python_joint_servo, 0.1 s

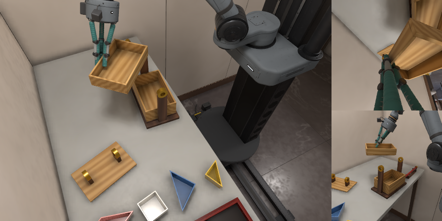R joints -2 31 31 78 9 79 10, 674 -92 270, 34 35 -87, -88 -21 -43, 12. Torso joints 763. Base. Camera 753 561 838, -27 -53 -81, -90 45 1
arm.servo_j([-0.028, 0.542, 0.538, 1.357, 0.151, 1.380, 0.177])
arm.gripper.move(0.012)
torso.move(0.763)
base.move(0.000, 0.000, 0.000)

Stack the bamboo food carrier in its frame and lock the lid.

arm.servo_j([0.010, 0.502, 0.516, 1.394, 0.118, 1.475, -0.004])
arm.gripper.move(0.000)
